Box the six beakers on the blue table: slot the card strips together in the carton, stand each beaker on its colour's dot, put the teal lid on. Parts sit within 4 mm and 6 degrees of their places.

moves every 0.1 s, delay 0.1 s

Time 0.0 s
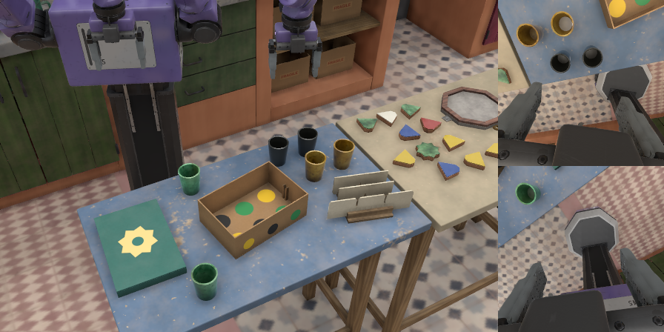C543 R417669518500600500400500495094e337618545 L521680524500600500400500495094e448612564

hold
B502500496
B507500486
B515500470
B523499455
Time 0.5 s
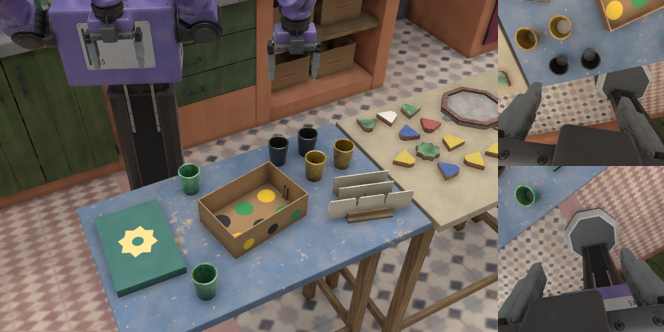C543 R415668517500600500400500497094e336618545 L519680520500600499400500497094e448612563

L498501495 B529498442
R497501496 L497500495 B534498433
L497500497 B537498428
B539497424
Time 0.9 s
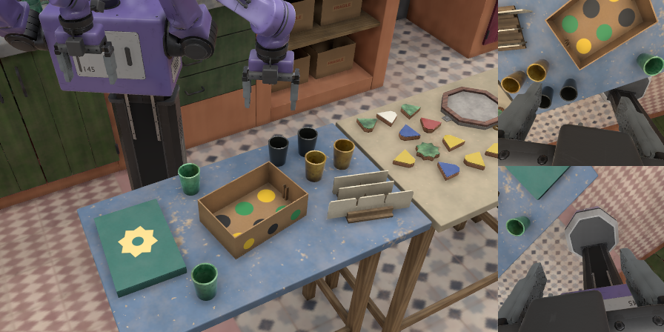C543 R399669502500600500401500514094e328618544 L502680488500600500401500514094e440612545

B539497421
B538497425
B535498433
B530498441
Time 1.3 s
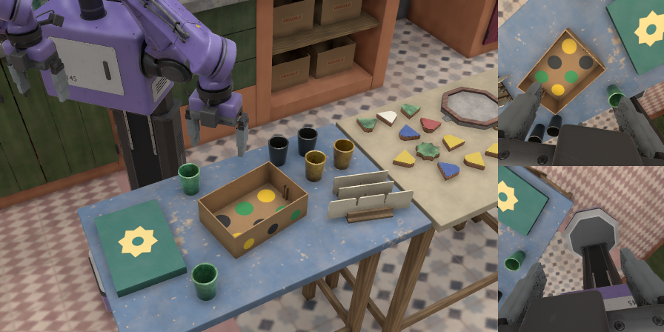C543 R375669489500600500406500535094e315618546 L473680452500600500406500535094e425612521

B524498452
L502499503 B518499465
B510499481
L503499502 B504499496
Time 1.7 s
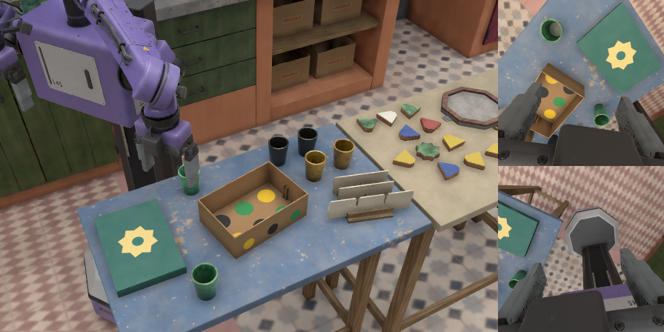C543 R360669484500600500412500547094e307618548 L452680435501600500412501547094e412613508

R503499501 L504500502 B500499510
B500499525
R502500500 L503500501 B499499539
L502500500 B500499551
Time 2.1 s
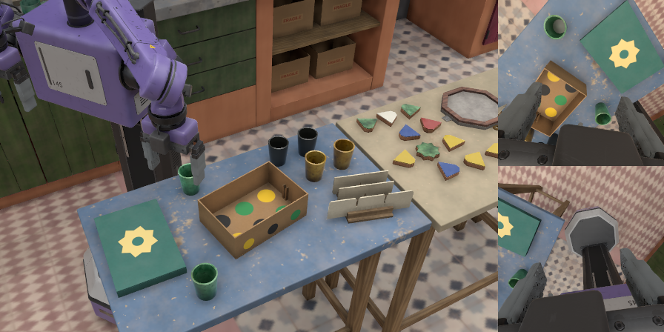C543 R364669483500600500410500543094e307618546 L458680437500600499410501543094e413612508

R501501499 B500499561
R502500500 L502500501 B500499570
B500499576
B500499579
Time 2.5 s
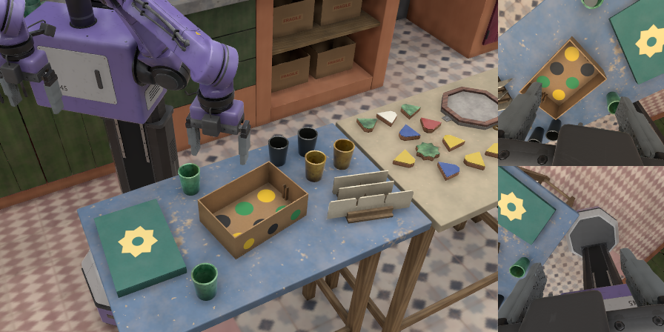C543 R380669479500600500403500526094e312618532 L481680452500600500404501526094e423612512

B501499580
B500499578
B501499574
B500499566
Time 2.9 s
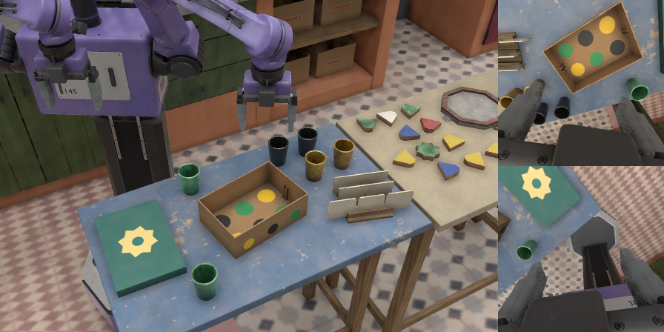C543 R401669479500600500400500504094e322618515 L505680475500600500400500504094e435612521

B501499557
B500499545
B501499532
R498500499 L498499499 B501499518
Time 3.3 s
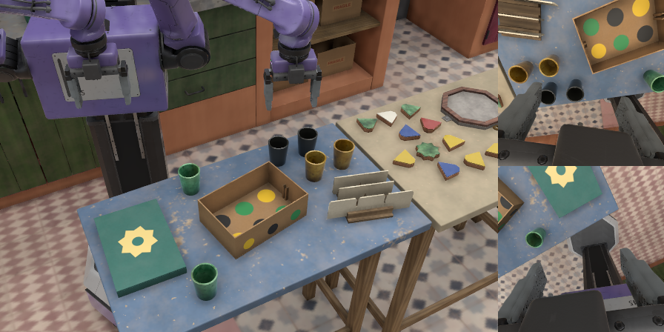C543 R414669482500600500401500488094e332618504 L518680494500600500401500489094e442612529

hold
L498499498
hold
hold
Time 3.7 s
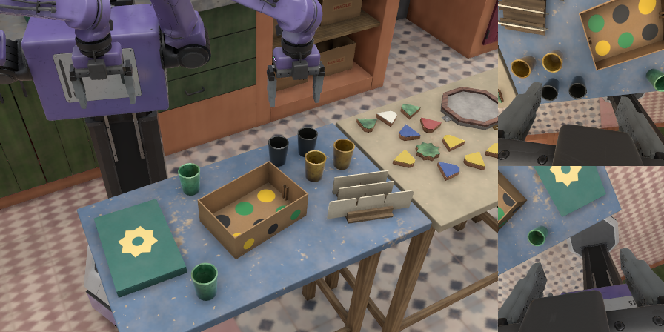C543 R416669481500600500401500487094e334618502 L519680496500600500401500487094e443612531

R500500501 L500500500
hold
hold
B500500500
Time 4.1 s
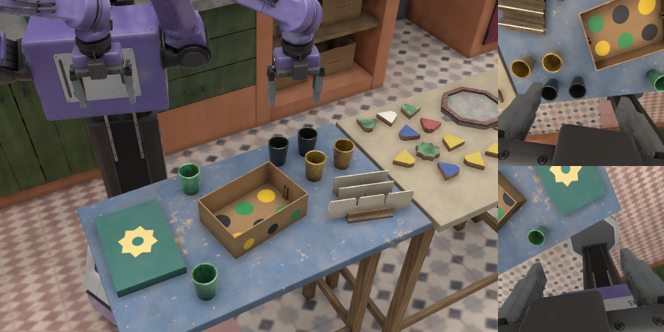C543 R416669482500600500401500487094e334618502 L519680495500600500401500487094e443612530

L499501500501501500500
L499506499503504501500
L498514496507509503500e513500495
L497523493511516506500e523501492
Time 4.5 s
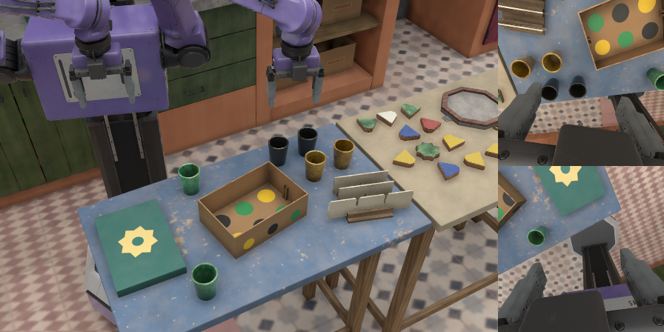C543 R415669482500600500401500487094e334618502 L519680495500600501401500489094e443612530

L495532489515523509500e532502490
L494539486517530511500e540505487
L492545483518536513500e547508485
L491548479518541515500e554512484
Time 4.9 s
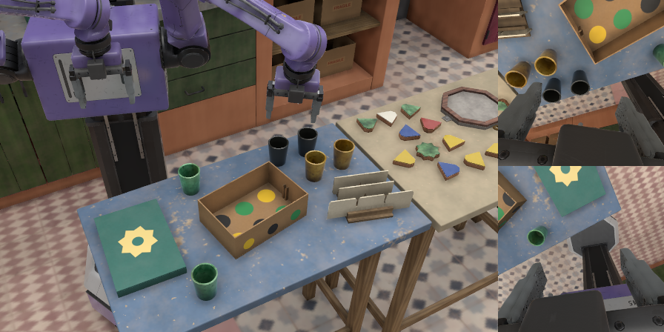C543 R415669482500600500401500487094e334618502 L517690492493598518401491513094e452613527

L490549474516545516500e560517484
L491549468512548518500e565523485
L493546462507550518500e567529488
L496542457501550518500e569535492
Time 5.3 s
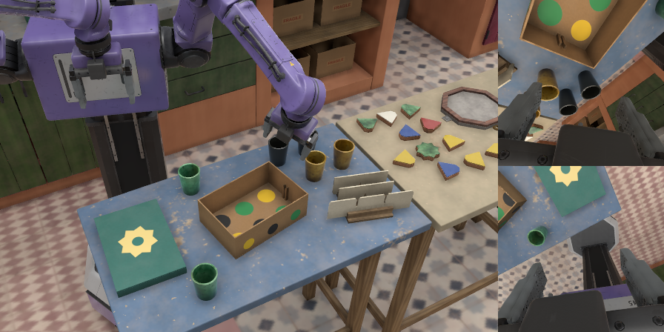C543 R415669482500600500401500487094e334618502 L514706484491591540422469554094e470618522

L501535453495547517500e569540497
L509527451489543516500e568544503
L520519452485537513500e565547509
L534511456481530510500e561549516
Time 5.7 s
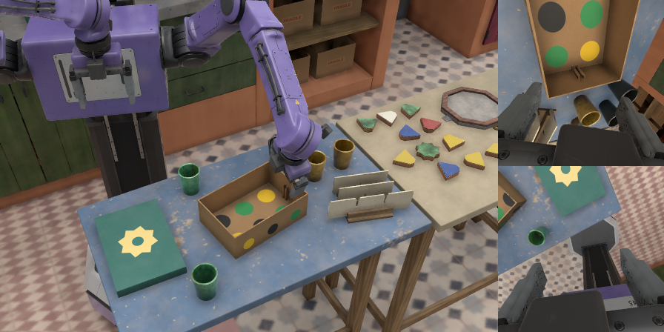C543 R415669482500600500401500487094e334618502 L514717469494591540465460585094e491629519

L548505464479523507500e556550521
L562499475479515504500e550550527
L573497488480509501500e544548530
L580496502482503498500e538545533
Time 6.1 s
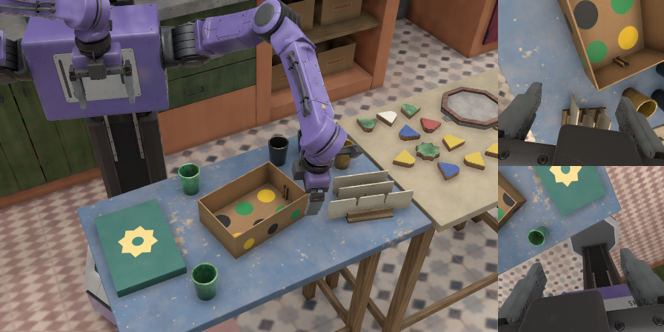C543 R415669482500600500401500487094e334618502 L526719458494597525490475596094e509645524

L582497515484499497500e532540533
L579498525487495496500e525534533
L572499532490494496500e520529530
L561500533493493496500e514522527
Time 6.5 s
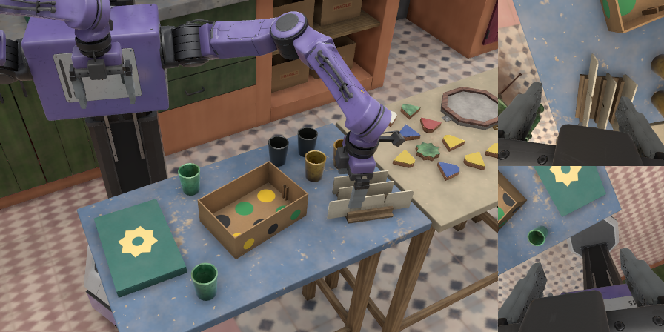C543 R416669482500600500401500487094e334618502 L554717462496600505490494599094e520658534

L547501530496494497500e510519521
L532501522498496497500
L518501513499498498500
hold
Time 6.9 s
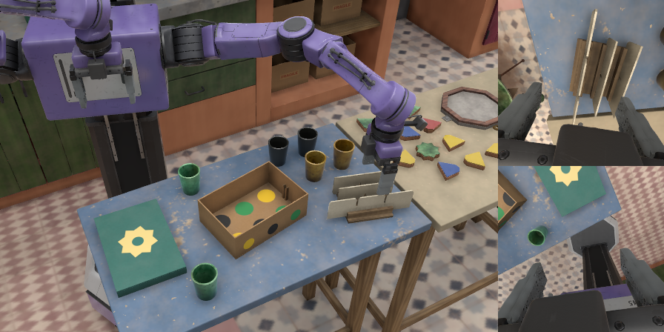C543 R416669482500600500401500487094e334618502 L568718470499600500484500599094e524665541

hold
hold
hold
L498507500500500500460
L498514500500500500460
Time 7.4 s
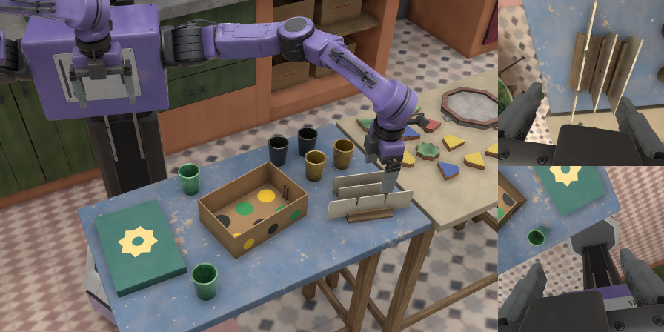C543 R415669482500600500401500487094e334618502 L570718471500600500484500599094e524665542

L497521500500500500460
L497523500500500500468
L497524500
L497524500
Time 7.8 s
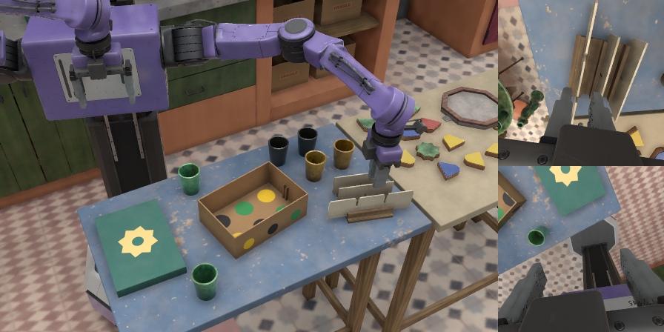C543 R416669482500600500401500487094e334618502 L569723471500600500484500599022e525667543

L498524500
L498524500
L499524500
L499523500
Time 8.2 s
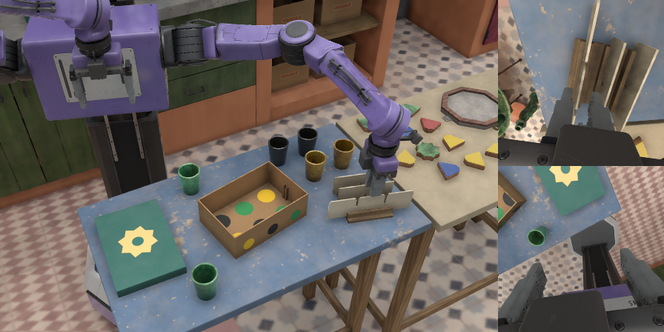C543 R415669482500600500401500487094e334618502 L568731471500600500484500599022e525668543

L499521500
L499518499
L500513500
L500508500
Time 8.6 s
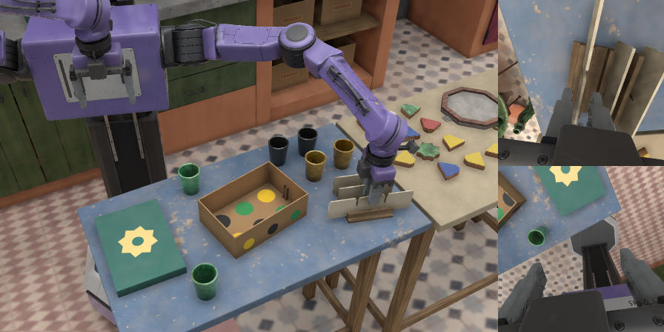C543 R416669482500600500401500487094e334618502 L568738471500600500484500599022e525670542

hold
hold
hold
L500500500500500500478
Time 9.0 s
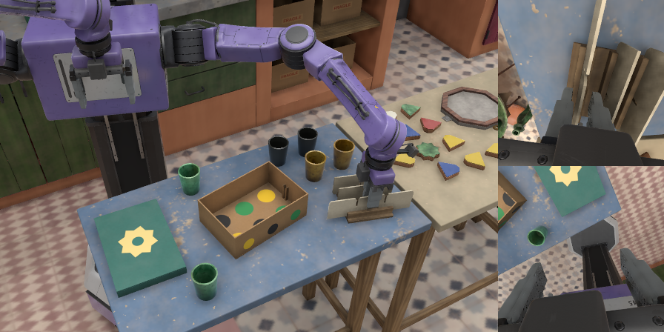C543 R416669482500600500401500487094e334618502 L568740471500600500484500599022e525670542

hold
hold
hold
L499499500
L499491500
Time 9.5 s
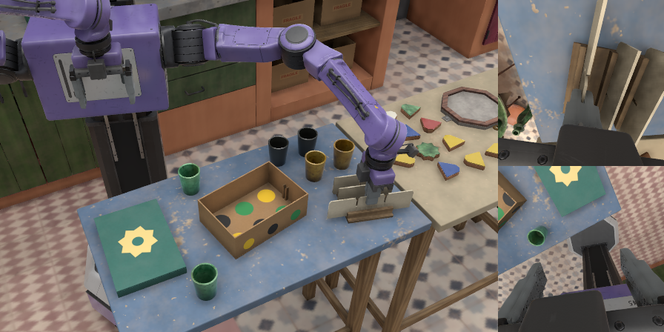C543 R416669482500600500401500487094e334618502 L568740471500600500484500599002e525670542

L499479500500499500500
L496462500500497500500
L491449500500494500500
L478449499500492500500
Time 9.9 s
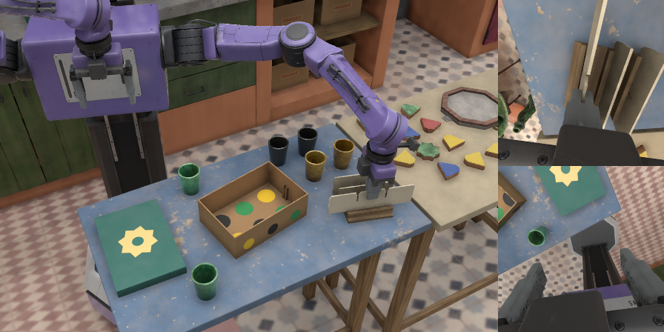C543 R416669482500600500401500487094e334618502 L568733471500600500482500598002e525669543

L464457499500490500500
L448472499501488501500
L436485498501487501500e504508522
L428494498501486501500e503509519
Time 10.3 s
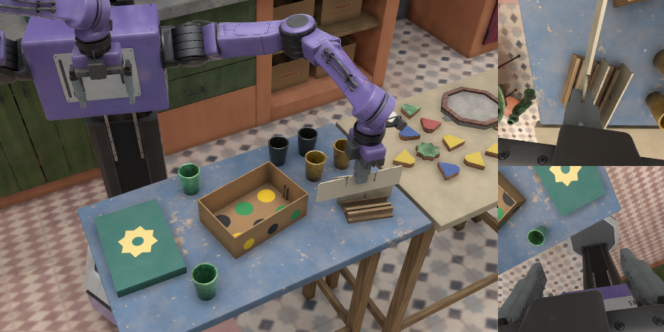C543 R415669482500600500401500487094e334618502 L559721471501600499473501596002e526667548

L425498498500486501500e503510514
L424499498500486500500
L423500499500486501500
L423500499500486501500
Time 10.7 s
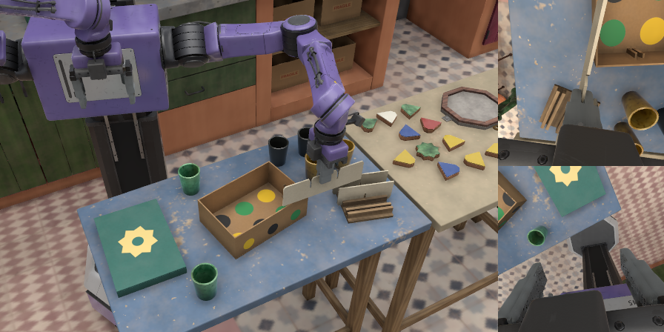C543 R416669482500600500401500487094e334618502 L534719470501600500458500591002e527669553

L423500499500486501500
L424500498501487501500
L427501498501488501500
L437501499501491501500
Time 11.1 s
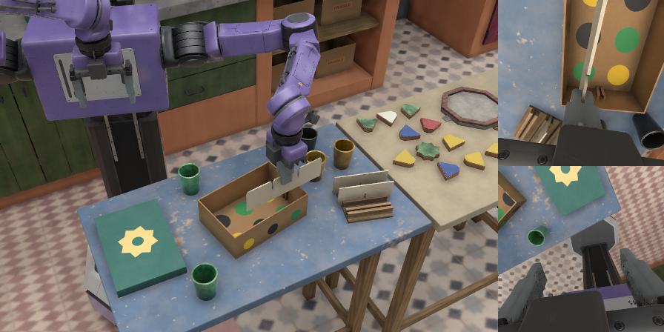C543 R416669482500600500401500487094e334618502 L513719470500600500446501584002e526668553

L450501500
L467501500500497501500
L480501500
hold
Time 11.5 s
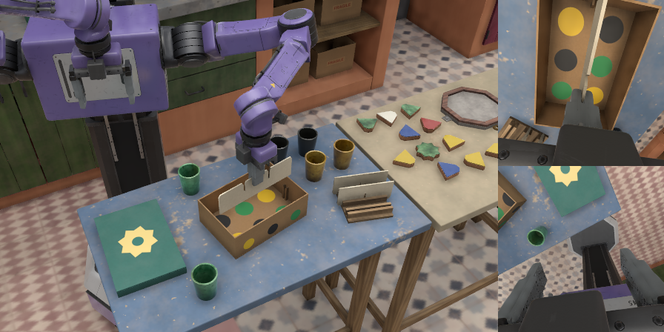C543 R415669482500600500401500487094e334618502 L495719469500600500440500580002e525662548

hold
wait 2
L500501500
L501504499
L501506499
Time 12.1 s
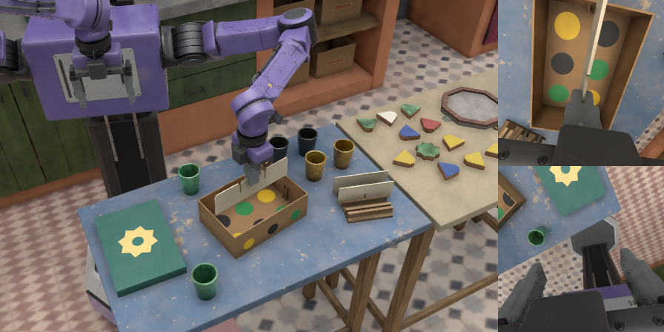C543 R415669482500600500401500487094e334618502 L494719469499600500439500580002e525662548

L500508499
L500509500
L499511500
L500516501
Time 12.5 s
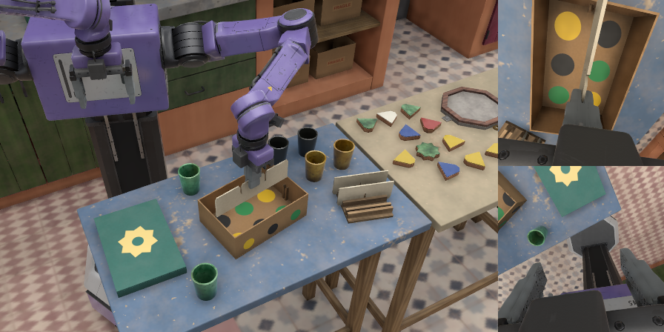C543 R416669482500600500401500487094e334618502 L494721469499600500439500580002e525662547

L500522500
L500528500
L500531500
L500532500
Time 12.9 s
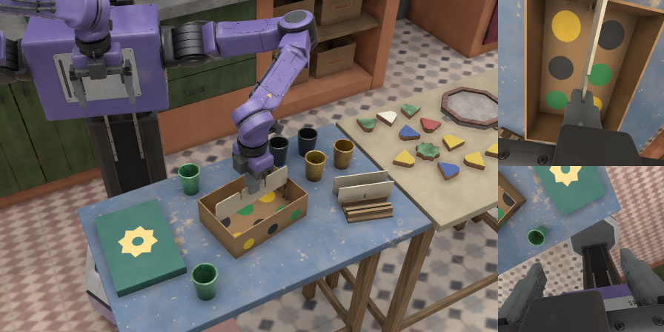C543 R415669482500600500401500487094e334618502 L494727469499600500439499580002e525663547

L500531500
L500526500e501508497
L500521500
L500513500
